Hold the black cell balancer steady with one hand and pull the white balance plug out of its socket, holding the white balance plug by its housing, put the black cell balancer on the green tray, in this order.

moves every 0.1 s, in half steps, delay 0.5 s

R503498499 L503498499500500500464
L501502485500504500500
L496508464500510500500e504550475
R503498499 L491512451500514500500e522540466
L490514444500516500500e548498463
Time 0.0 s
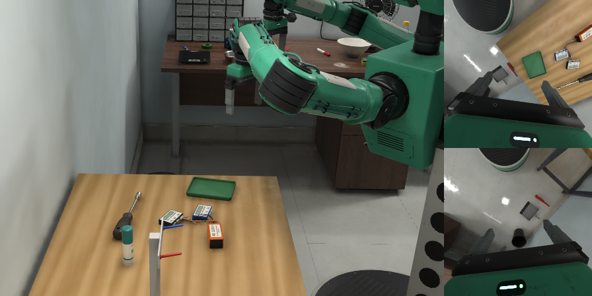C525 R547639737500600501431501427110e626614777 L520647633500600501432500427110e538599542

L492516440499516502500e567464464
L490518435499518502500e572464464
L486522421498524499500
L481528410498526499500
L480532407500526500500
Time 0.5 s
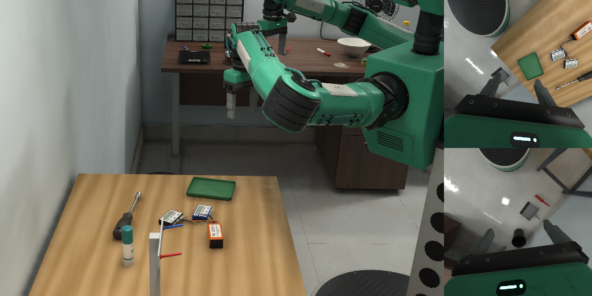C525 R547640737500600501431501427110e625614777 L518650625500600501426501433074e540607537

L482532408499526502500
L482534411499526502500
L481536412499528502500
L481540412499528502500
L483542413498526499500
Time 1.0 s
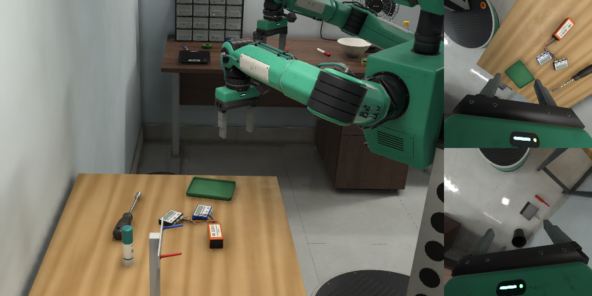C525 R547639737500600501431501427110e626614777 L513657604501600501414501449074e561599526

L483546418498526499500
L483554422499524502500
L484562425499520502500
L489564438499514502500
L492560458e494520495
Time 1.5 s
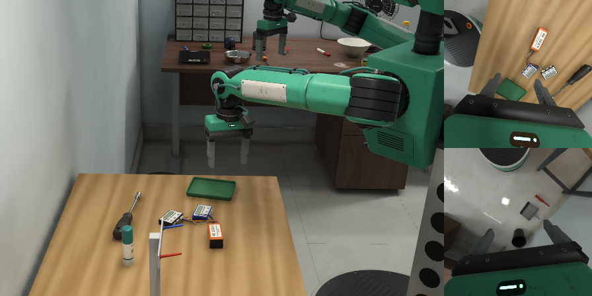C525 R547639737500600501431501427110e626614777 L507668579500600501404500472074e577598520

L498548477
L500532491
L501518498
L503506499500500500500
L504500500
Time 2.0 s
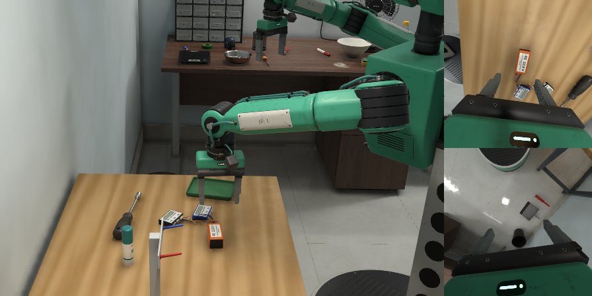C525 R547639737500600501431501427110e626614777 L503684560500600500400500490074e582601518

hold
hold
hold
hold
hold
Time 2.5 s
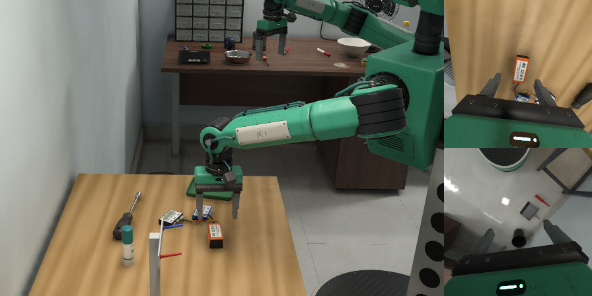C525 R547639737500600501431501427110e626614777 L502691557500600500400500490074e580603518

L504496500
L504494500
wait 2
L502498501
L502500501500500500482
L498506495
L496514487
L497530487
L499542493
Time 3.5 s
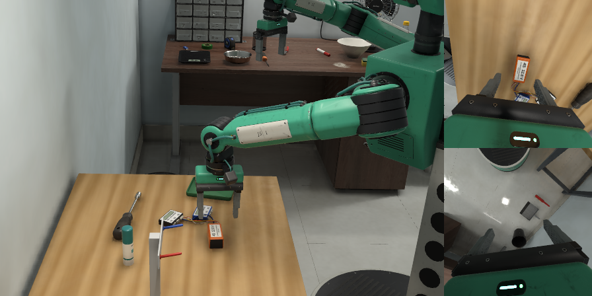C525 R547639737500600501431501427110e626614777 L503690557500600500400500490074e580603518

L501542498
L501534498
L503522499
L503512499
L502504501
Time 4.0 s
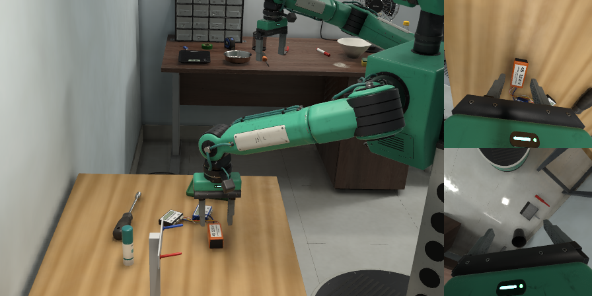C525 R547639737500600501431501427110e626614777 L501696555500600500401500490056e579604518

hold
hold
L503498499500500500474
hold
hold
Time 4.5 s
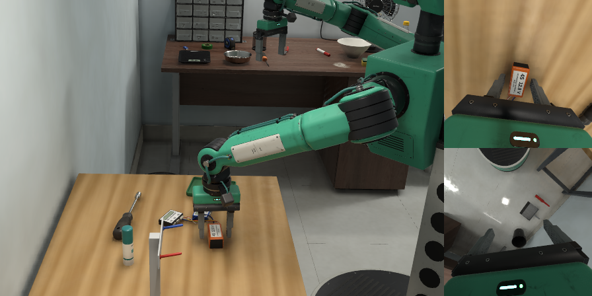C525 R547639737500600501431501427110e626614777 L501703555500600500400500490056e575605518

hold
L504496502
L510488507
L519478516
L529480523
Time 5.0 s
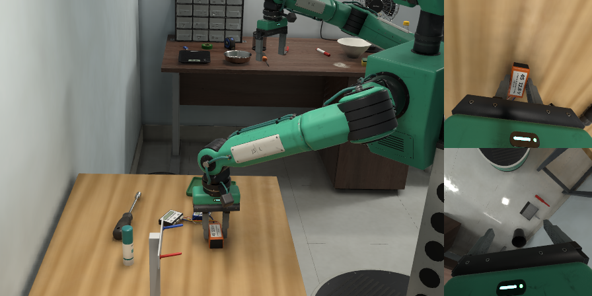C525 R547639737500600501431501427110e626614777 L501703555500600500400500490035e575606518

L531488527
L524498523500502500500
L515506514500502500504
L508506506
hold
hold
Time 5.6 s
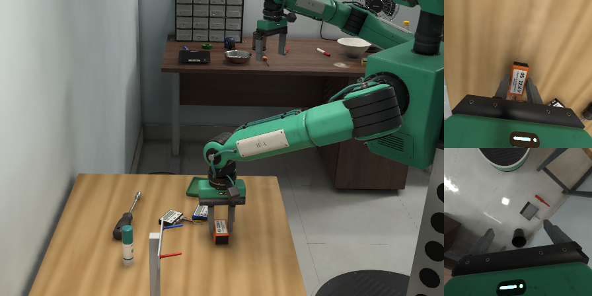C525 R547639737500600501431501427110e626614777 L505701559500600500401500490036e577604518

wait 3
L504508502
L504512502
L503498499
hold
L502498501
hold
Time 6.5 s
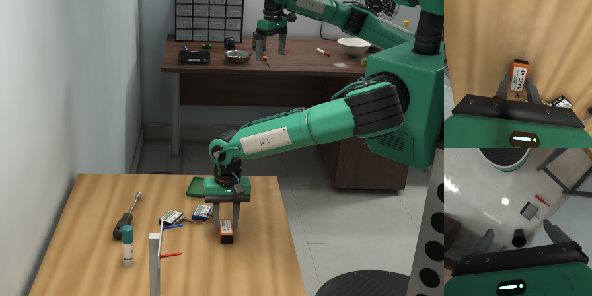C525 R547639737500600501431501427110e625614777 L508701561500600500400500491035e578603518

hold
hold
L504498500500500500521
hold
hold
hold
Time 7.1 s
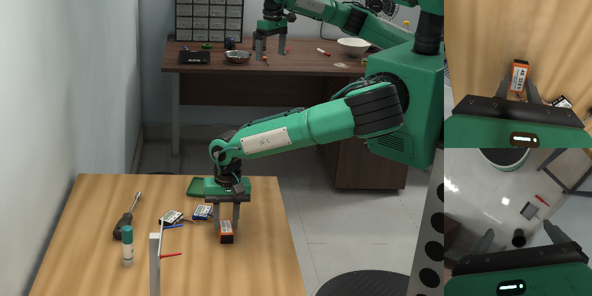C525 R547639737500600501431501427110e625614777 L508701562500600500400500491035e578603519

L502494501
L502482501
L503466499
L503456499
L500456500500496500500
L493462505503484499500
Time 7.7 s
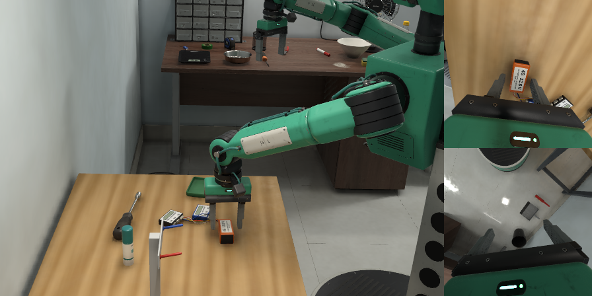C525 R547639737500600501431501427110e626614777 L508701562500600500400500491056e578603519

L484470510504472500500
L469478518508458502500
L454484524510448503500
L446490527509442505500
L446496527508442506500
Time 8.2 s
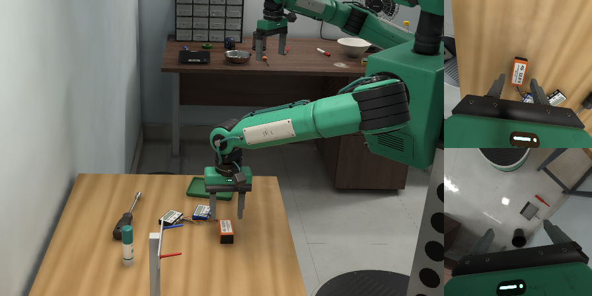C525 R547639737500600501431501427110e626614777 L508692562500600500401500490056e581601518

L445500528508442506500e459520506
L446502527507442508500
L446506527506444510500
L449510526505448507500
L458512521504468504500
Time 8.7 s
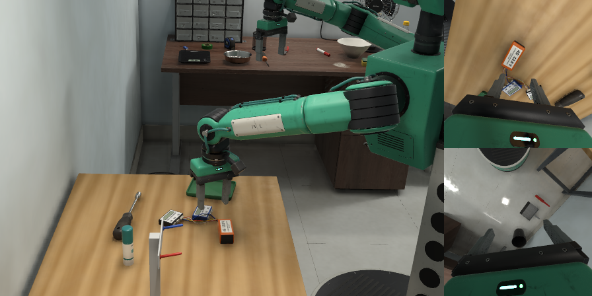C525 R547639737500600501431501427110e625614777 L498687567497600506413500451056e576602520

L470512514
L485510508499498502500
L494508504
hold
L502500501
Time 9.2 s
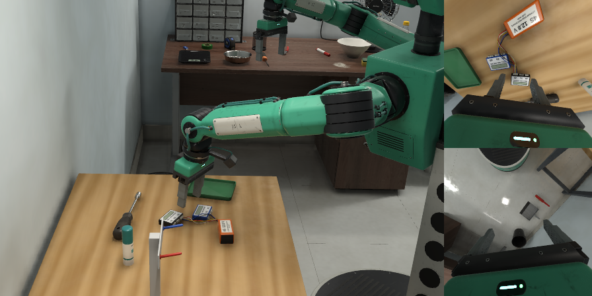C525 R547639737500600501431501427110e626614777 L482689574486599509450501414056e565606522

hold
hold
hold
L501508498500500500522
L497522496
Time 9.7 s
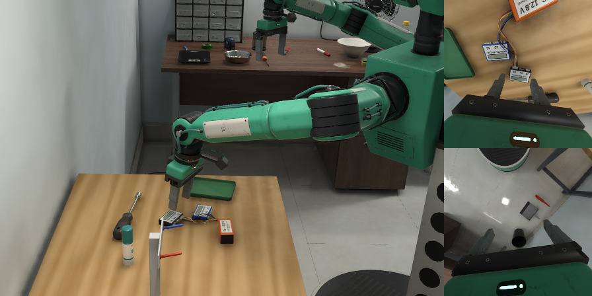C525 R547639737500600501431501427110e626614777 L477692576485599508454500411056e560608524

L495536497500498500500
L492542498
L494540499499498502500
L497530501
L500518500
L500508500
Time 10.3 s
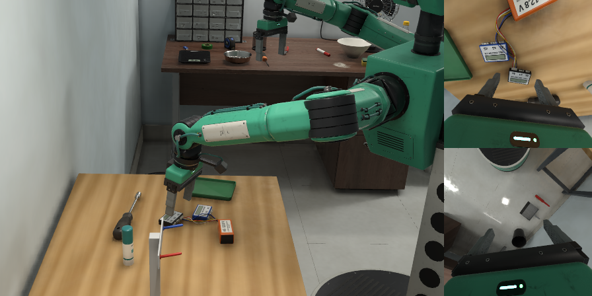C525 R547639737500600501431501427110e626614777 L477696576485599508454500411078e559609524

hold
hold
hold
R503498499500500500474 L503498499500500500460
L503498499500500500460
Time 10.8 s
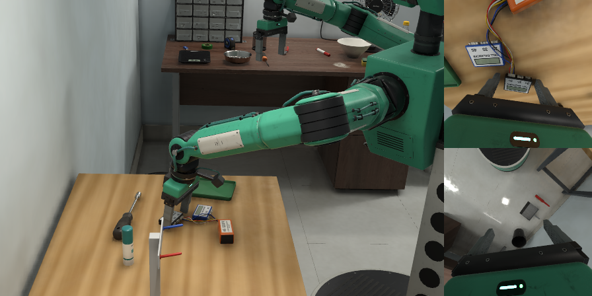C525 R547639737500600501431501427110e626614777 L475705576484598508455500410078e555611526

L502498501500500500460
L502498501500500500460
L502496501500500500490
L503496499500500500490
R505504489496504498500e496494496 L507482499502500501490
R508516466491512491500e494482490 L514458498
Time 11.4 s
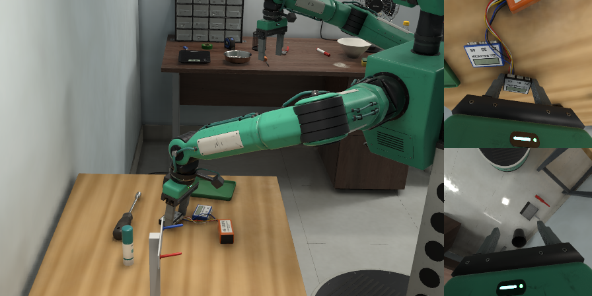C525 R547639737500600501431501427084e625614777 L475705576484598508455500410060e554611526

R511528438485522486500e486488484 L522436505500510500500
R509536415478530482500e472516479 L530426520500526500500
R508542403472532479500e466538478 L534434531500538500500
R507546401470534480500 L536450536500544500500
R506544400469536482500 L535466533500544500500
R505544397468536484500 L536474531500544500500e504510496
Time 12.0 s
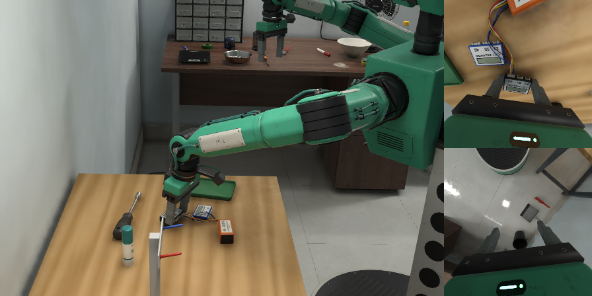C525 R547641734503600498428501430084e625612776 L476701576484598508455500410059e557610525

R504542399466534487500 L535482529500544500500
R502542398465534489500 L535488529503544499500
R499542399466534492500 L536492527501544498500
R497542400465536494500 L536498527500544500500
R493540402464536495500 L536504527500544500500
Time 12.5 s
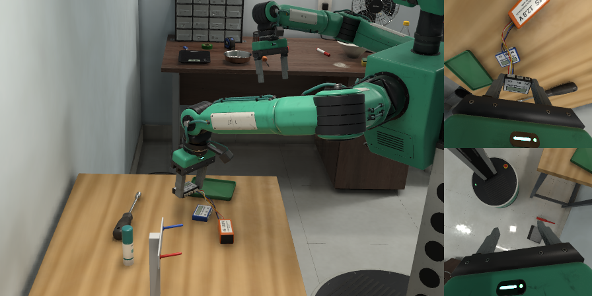C525 R549653708516594470411501455084e618621771 L484686583488598513428500430059e563607523

R491540402464536500500 L538508526500544500500
R489540402463534502500 L540512527502544501500
R488542404464534504500 L545516527503544499500
R485542405465536507500 L549520527501544498500
R482542406464536509500 L552524526500544500500
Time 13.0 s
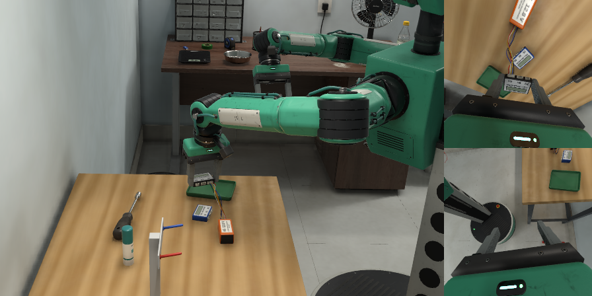C525 R548665680510578439401501486084e615640769 L493684591494598516406500466059e564608521

R480542407465536512500 L557526524500544500500e493510501
R476540410466536514500 L563528523500544500500e493510501
R475540411468534515500 L561526517502540501500e497504501
R474540413473530513500 L555522512502534501500
R474538422483520512500 L544516506500524500500
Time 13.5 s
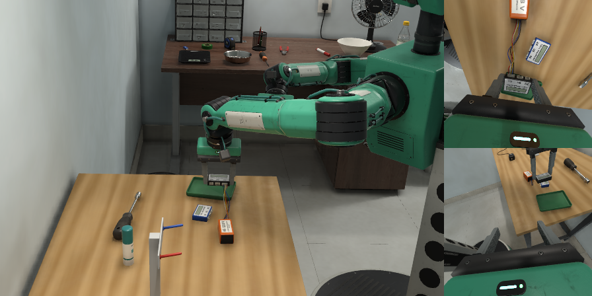C525 R544677654485554417402501518084e616661765 L504689598502598518400501507059e563610522

R478534437492510507500 L530508504500516500500
R480528454 L517504502500510500500
R488518471
R495508484
hold
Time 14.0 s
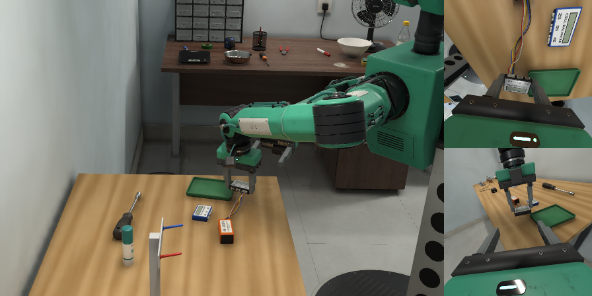C525 R536689629454525415412501547084e616681751 L519696603508598516410500544059e563611522

hold
R502498501
hold
hold
hold
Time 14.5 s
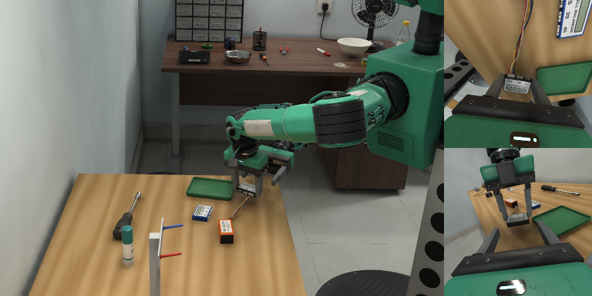C525 R531695618450521416414501551084e614689739 L523698604509598515414500551059e563610522

hold
hold
R504496500
hold
R504496500
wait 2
R499502493502500501500
R495504484
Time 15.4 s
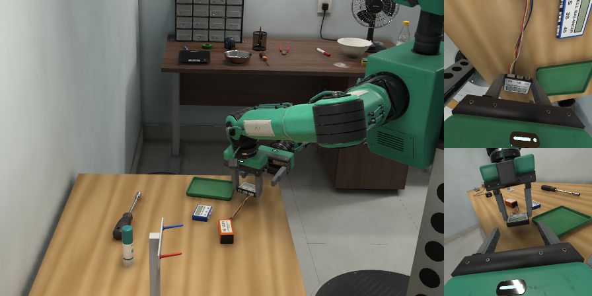C525 R531695618450521416414500551084e614689738 L523698604509598515414500551059e563610522

R489506472503500499500
R485510468504502500500
R486508470e483498467
R488504478
R493502487
R498500490
hold
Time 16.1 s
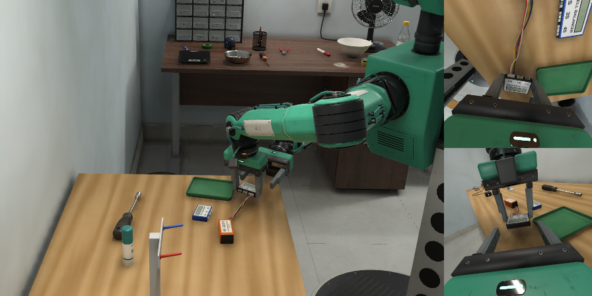C525 R530696615450522416414500551084e613690735 L523698604509598515414500551059e563610522

hold
hold
R503498499500500500460
R503498499500500500460
R504498500500500500460
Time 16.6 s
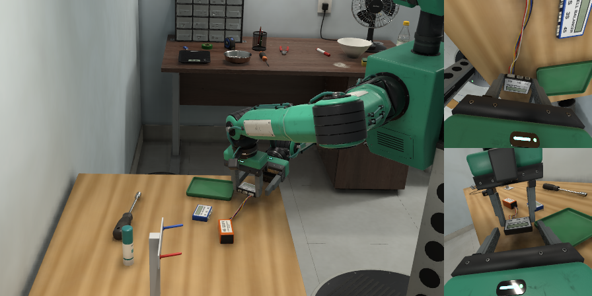C525 R526698609449523417414499552084e610689729 L523698604509598515414500551059e563611522

R504498500500500500490
R504498500500500500490
R504498500500500500490
hold
hold
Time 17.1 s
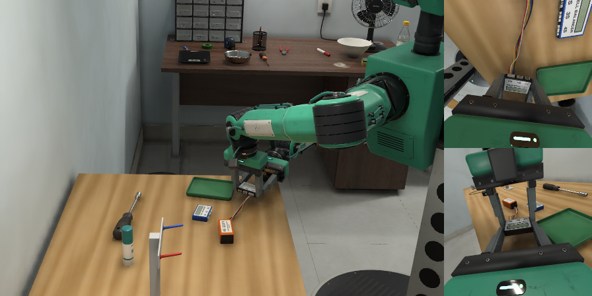C525 R526698609449523417415499552059e610689729 L523698604510598515414500551059e563611522

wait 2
L500496500500500500515
hold
L503498499
R502498501
L502498496
L496498489
L491500482502498501500
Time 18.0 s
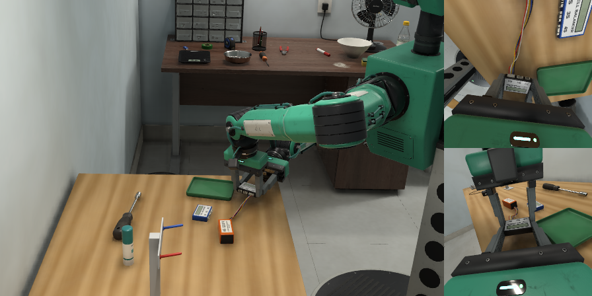C525 R526698609449523417415499552059e610690729 L523698604510598515414501552067e563611522

L488502474
L496500473
L506498479
L510498489
L506498496
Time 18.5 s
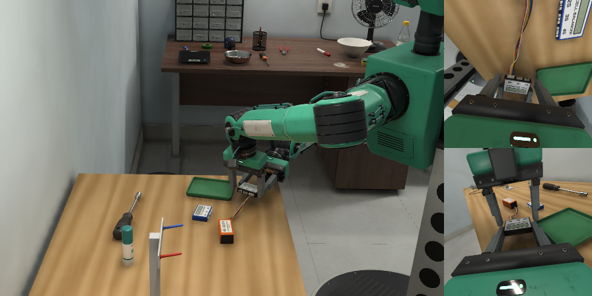C525 R526698609449523417415499552059e610690729 L522698603510598515414501552074e563610521

hold
L503498499
hold
hold
L504498500502500501460
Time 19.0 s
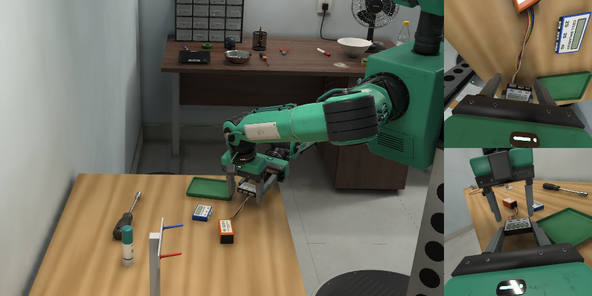C525 R527698609449523417415499552059e610690729 L521699597509598516414500551074e568608520

L507498499502500501460
L508498497500500500460
L510498498500502500477
L511500501
L510500503
L507500504
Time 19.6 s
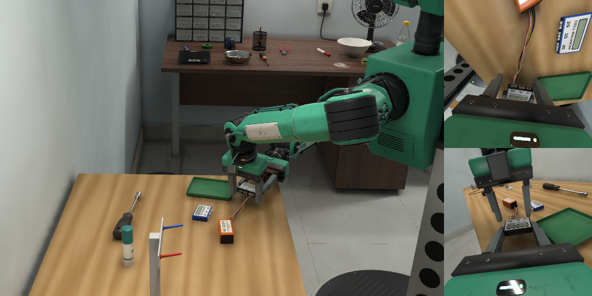C525 R526698609449523417415499552059e610690729 L522699597509598517414499551056e568608520

L506500505
L506500505
hold
hold
hold
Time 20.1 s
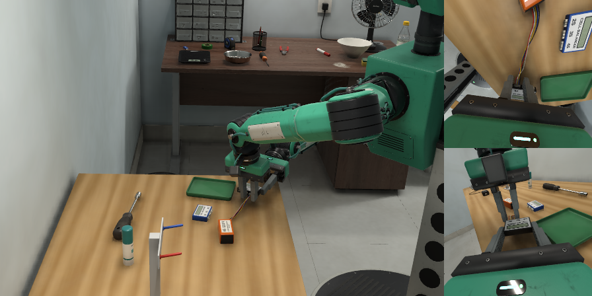C525 R526698609449523417415499552059e610690729 L524699597509598516414500552022e570607520

hold
L503498504502500501486
hold
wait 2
L504498500501500498494
L503498499
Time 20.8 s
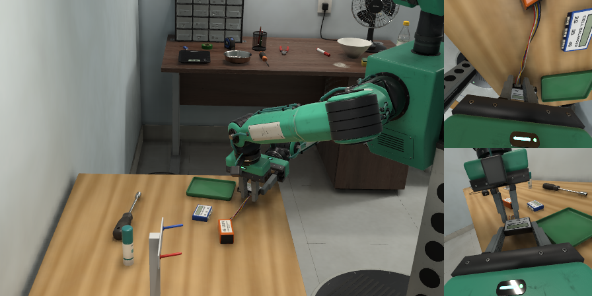C525 R527698609449523417415499552059e610690729 L524699597509598516414499551021e569607520

L502498496
L498498495
L497498492
L496498489
L495498488
L494498486
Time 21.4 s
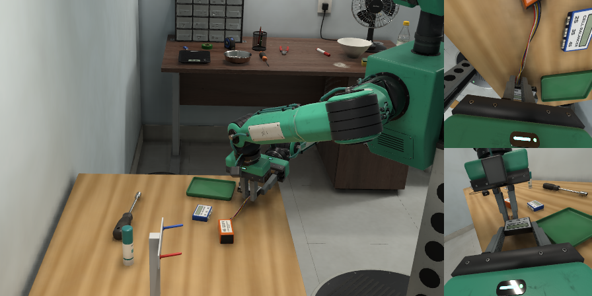C525 R527698609449523417414499552059e610689729 L524699597509598517414499551014e569607520

L492498485
L494498486
L496500489
L499506493
L500514496
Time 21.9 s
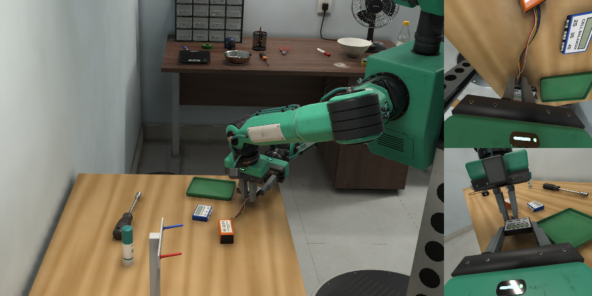C525 R526698608449523417415499552059e610690728 L523699596510598518414500551014e570607520

L499518497
L501518498
L503514499
L503506499
hold
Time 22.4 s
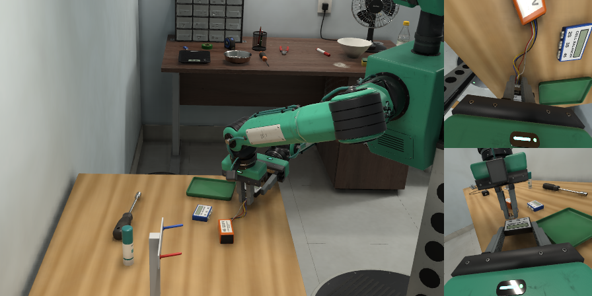C525 R526698609449523417415499552059e610690729 L522700593510598517414500551014e571606520

hold
hold
L502498501500500500540
L502498501500500500540
L502498501500500500540
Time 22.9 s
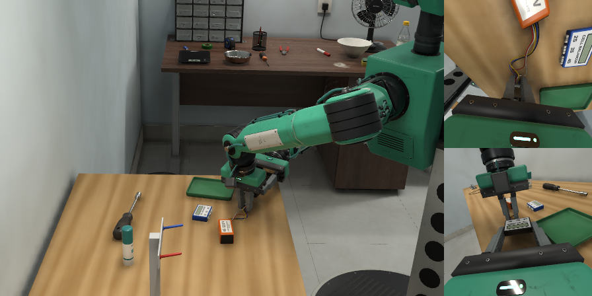C525 R526698609449523417415499552059e610690729 L521705592510598517414500551014e569607520

L504498502500500500528
hold
L503498499
L503492499
L502480501499500502500e506504496
L499470506e506506496
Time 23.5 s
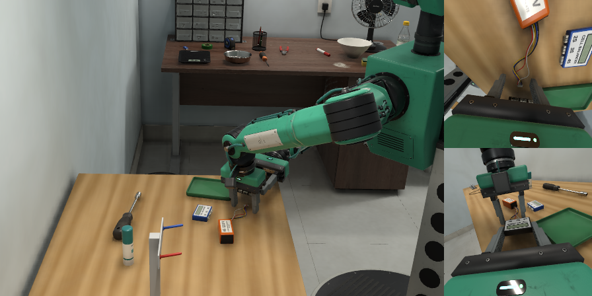C525 R526698609449523417415499552059e610690729 L521705592510598517414500551060e568607520

L497462514497500501500
L499468524
L503482538497502501500
L511496541
L514504534
